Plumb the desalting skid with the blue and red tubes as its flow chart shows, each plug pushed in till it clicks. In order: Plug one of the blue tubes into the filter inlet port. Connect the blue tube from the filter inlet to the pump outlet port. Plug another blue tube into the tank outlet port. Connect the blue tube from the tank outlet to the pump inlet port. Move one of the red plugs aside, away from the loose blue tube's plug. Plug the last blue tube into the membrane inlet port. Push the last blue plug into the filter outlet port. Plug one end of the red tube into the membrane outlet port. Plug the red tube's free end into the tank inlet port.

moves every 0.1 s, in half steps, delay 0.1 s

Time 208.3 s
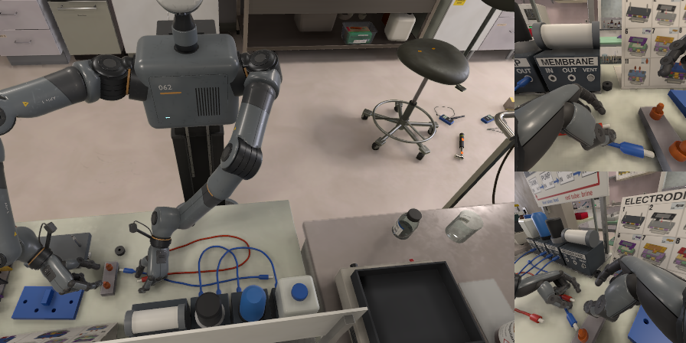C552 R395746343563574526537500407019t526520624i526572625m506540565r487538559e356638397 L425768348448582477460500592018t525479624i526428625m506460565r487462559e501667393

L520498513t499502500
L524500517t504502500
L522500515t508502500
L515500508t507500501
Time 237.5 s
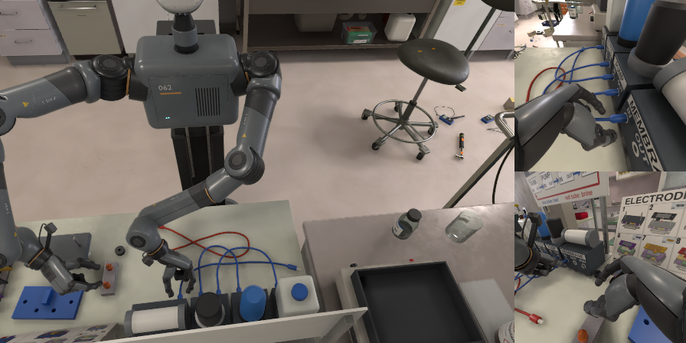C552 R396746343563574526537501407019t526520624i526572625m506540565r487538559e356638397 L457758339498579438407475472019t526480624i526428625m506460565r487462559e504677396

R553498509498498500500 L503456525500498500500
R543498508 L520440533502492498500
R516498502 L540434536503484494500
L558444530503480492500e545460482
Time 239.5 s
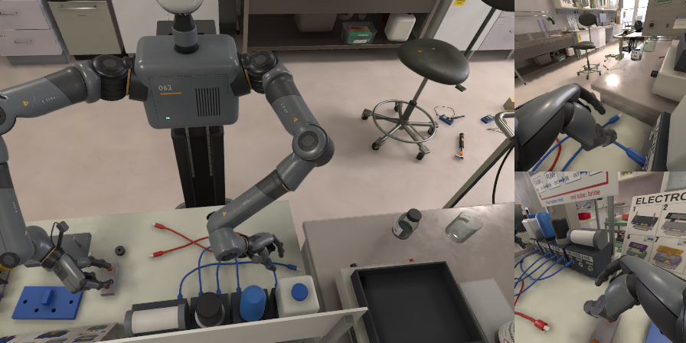C552 R403746344562574526538500408019t526520624i526572625m506540565r487538559e357637396 L532747358546584472451499413019t526480624i526428625m506460565r487462559e548656396

L520552503502494500500
L506530501500498500500
hold
hold
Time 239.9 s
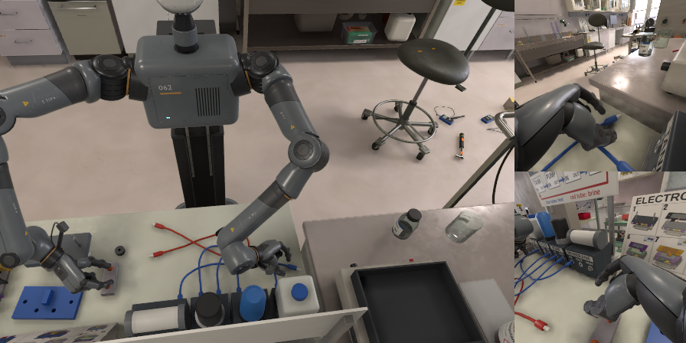C552 R403746344562574526538500408019t526520624i526572625m506540565r487538559e357637396 L538758358549585479458501409019t526480624i526428625m506460565r487462559e546663396

hold
hold
hold
L511506508
L524512513500502500500
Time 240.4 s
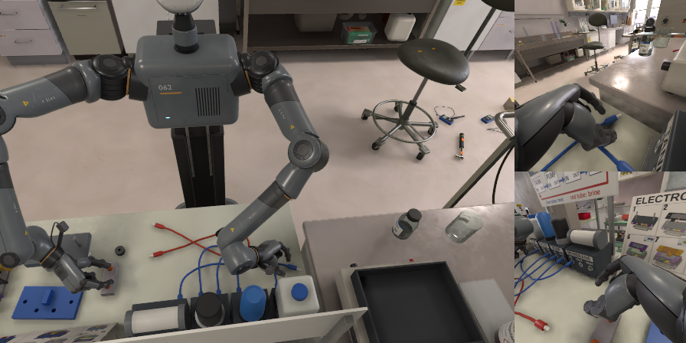C552 R403746344563574526538500408019t526520624i526572625m506540565r487538559e357637396 L538758358549585478458501409019t526480624i526428625m506460565r487462559e546663396

L532526518500504498500
L532538516
L521540511
L507536505
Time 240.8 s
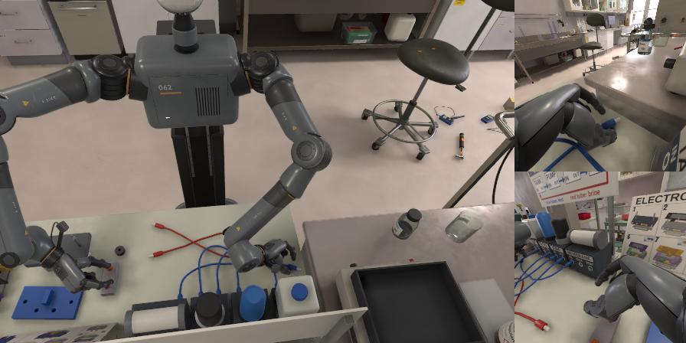C552 R403746344563574526538500408019t526520624i526572625m506540565r487538559e357637396 L544763362549584478456502410019t526480624i526428625m506460565r487462559e549665398

L500526502
L500516502
Lt496501501
Lt493501501
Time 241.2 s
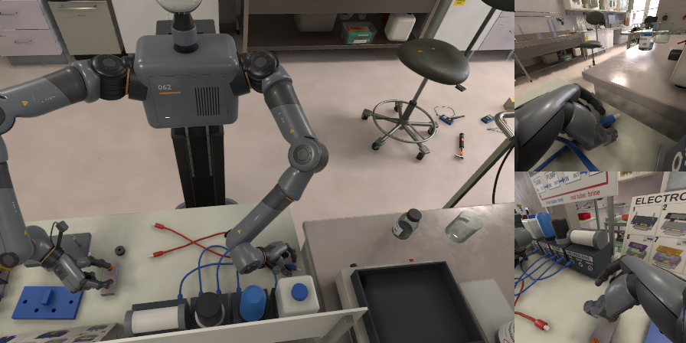C552 R403746345563574525538500408019t526520624i526572625m506540565r487538559e357637396 L545768362550584477456501410018t529479623i526428625m506460565r487462559e547669399

L502512500t490502501
Lt487502501
Lt485503500
L502506502t484504500
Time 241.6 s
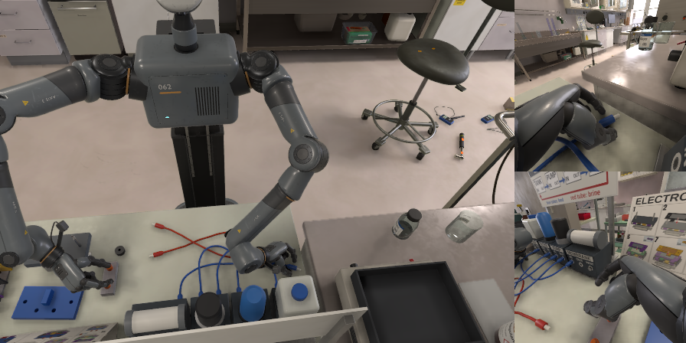C552 R403746345563574525538499408019t526520624i526572625m506540565r487538559e357637396 L545768362550583476456500410018t527478624i526428625m506460565r487462559e548669399

L499500504t485505499
Lt488505499
L498506502504502501500t494505499
L498506502t502504500
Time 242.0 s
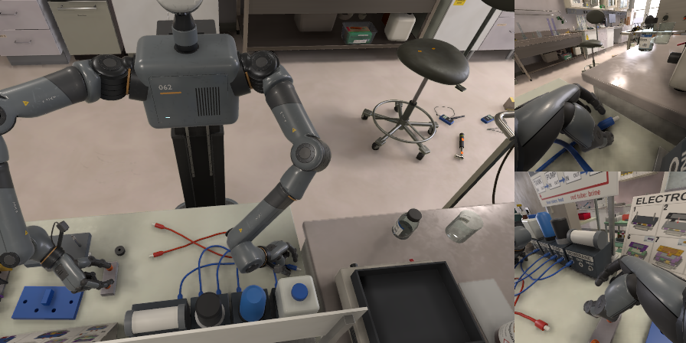C552 R403746344562574526538500408019t526520624i526572625m506540565r487538559e357638396 L545767362549584476457500410020t519480624i526428625m506460565r487462559e549668399

L498506502t508502501
Lt514505500i499507500
Lt515496500i499507501
Lt504483501i499507501
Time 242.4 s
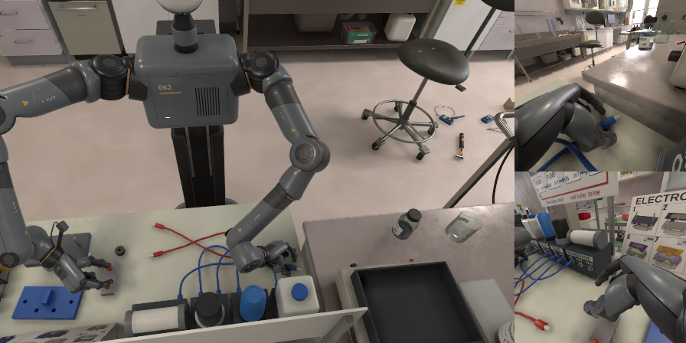C552 R403746344563574526538500408019t526520624i526572625m506540565r487538559e357637396 L545767362549584477456501410022t527484624i526430625m506460565r487462559e548668399

Lt494482501i499508500
Lt491485500i499509499
Li499511498
Lt496493499i499507498
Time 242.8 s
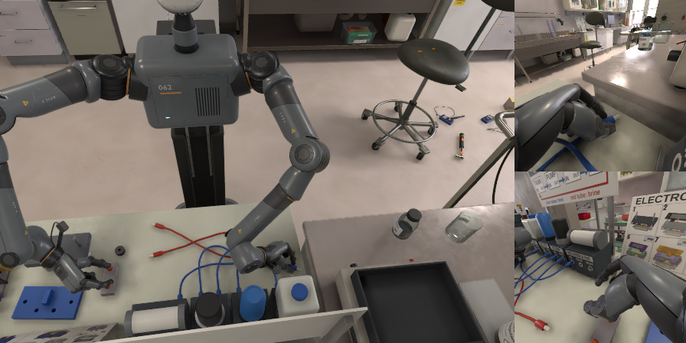C552 R403746344563574526538500408019t526520624i526572625m506540565r487538559e357637396 L545767362549584477456501410001t528467625i525439626m506460565r487462559e548668399

Lt496490497i499509497
Lt495485495
Lt496483494
Lt498480493i499508497
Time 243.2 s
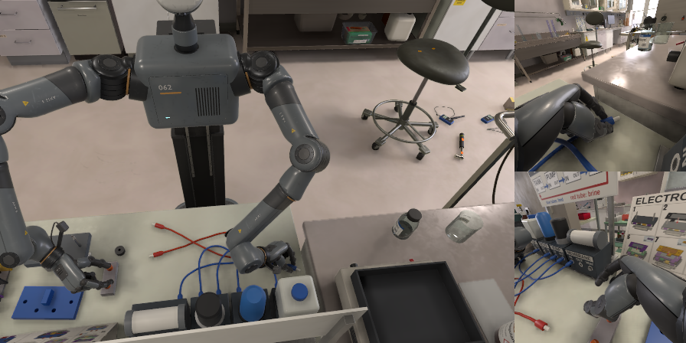C552 R403746344563574526538500408019t526520624i526572625m506540565r487538559e357637396 L545767362549584477456501410000t524466625i525441625m506460565r487462559e548668399

Lt501479492
hold
hold
L501494506
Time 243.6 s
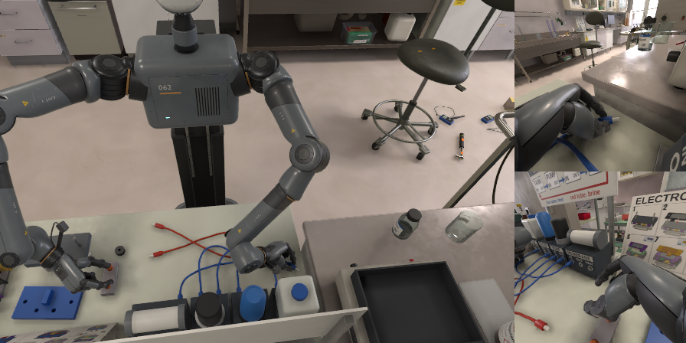C552 R403746344563574526538500408019t526520624i526572625m506540565r487538559e357637396 L545767362549584477456501410000t522461623i525437626m506460565r487462559e548668399

L500482516500498500500
L496464532500490500500e524468503
L487450551502482500500e528460504
L479448562500476500500
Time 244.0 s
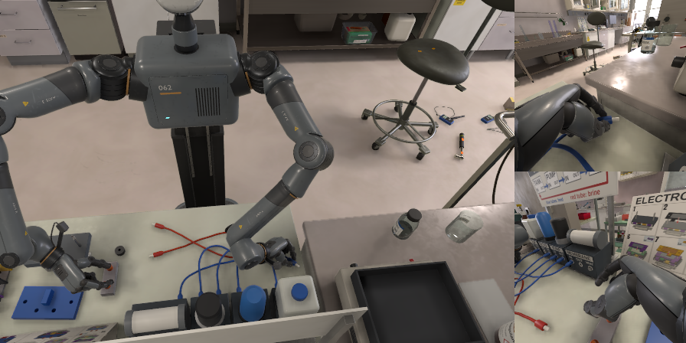C552 R403746344563574526538500408019t526520624i526572625m506540565r487538559e357637396 L545764364550584478457501410000t522460623i525436626m506460565r487462559e551664399

L473452565500472500500
L467452562502470500500
L461452561502472498500
L455452561502474498500
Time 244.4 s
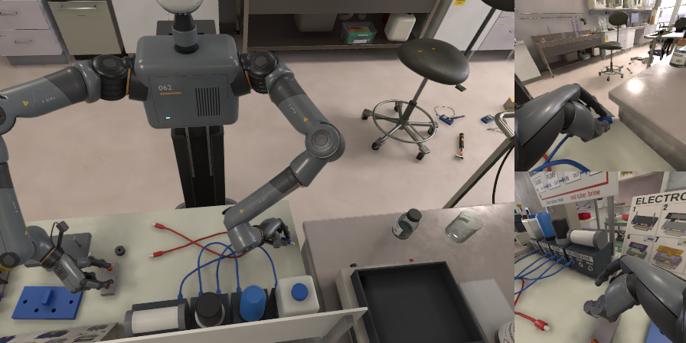C552 R403746344563574526538500408019t526520624i526572625m506540565r487538559e357637396 L539752380552584488477501403000t522460623i525436626m506460565r487462559e558658402

L451450560502476500500
L444448557502480500500
L438450556502486500500e493480493
L432458555502496500500
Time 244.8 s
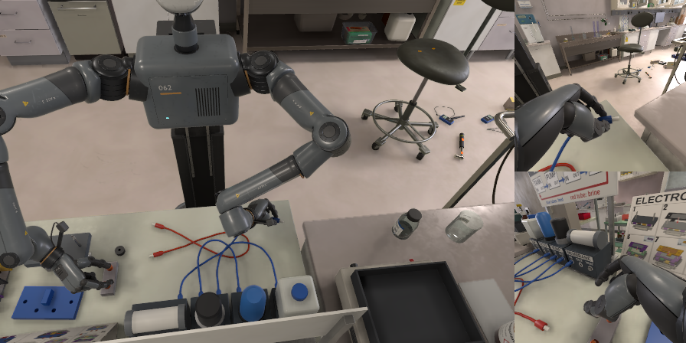C552 R403746344563574526538500408019t526520624i526572625m506540565r487538559e357637396 L528742393554584498494501400000t522460623i525436626m506460565r487462559e560653403

L426464553500506500500
L423472550500514500500
L421478544500522500500
L426486536502528500500e428506464
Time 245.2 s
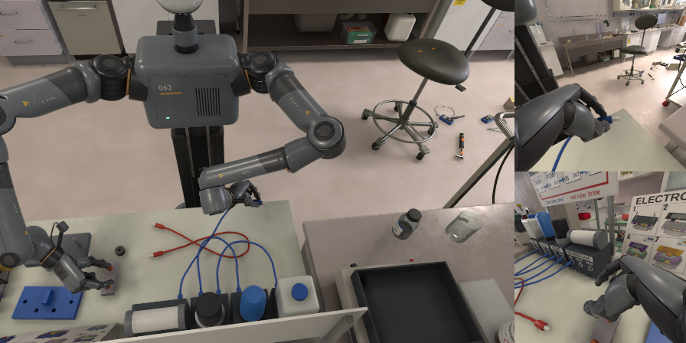C552 R403746344562574526538500408019t526520624i526572625m506540565r487538559e357637396 L515735403554584497492501400000t522460623i525436626m506460565r487462559e555652399

L431492529502532500500e415486460
L436498524500534500500e410494468
L439500518500534500500e420506477
L444502513500534502500e418498483
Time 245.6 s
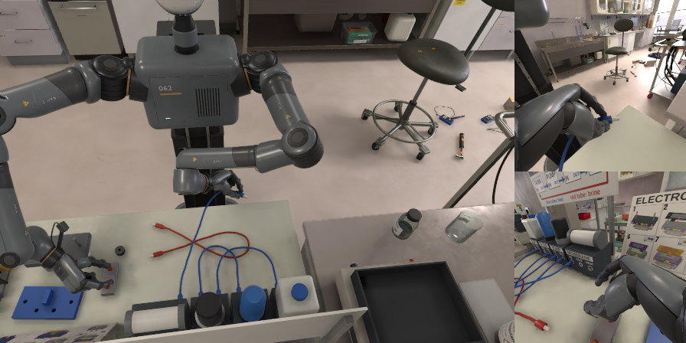C552 R403746344562574526538500408019t526520624i526572625m506540565r487538559e357637397 L497732411552584483467501405000t522460623i525436626m506460565r487462559e537652391

L450506509502536502500e417490487
L459506505502530502500e430488493
L469504504500522502500e446486497
L484502502e468490500
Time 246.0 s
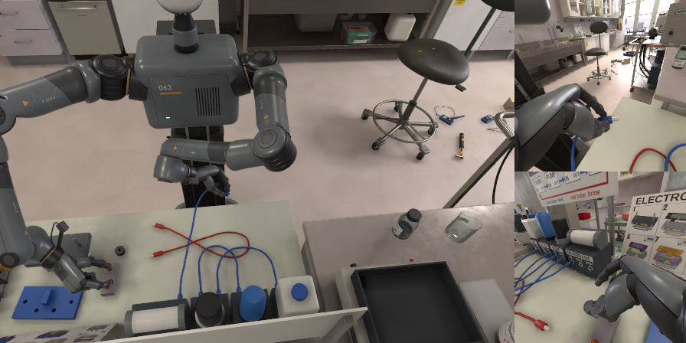C552 R403746344563574526538500408019t526520624i526572625m506540565r487538559e357637396 L486733412546584472445502416000t522460623i525436626m506460565r487462559e520650388

L498500500500504500500
L502500500
hold
L502500500
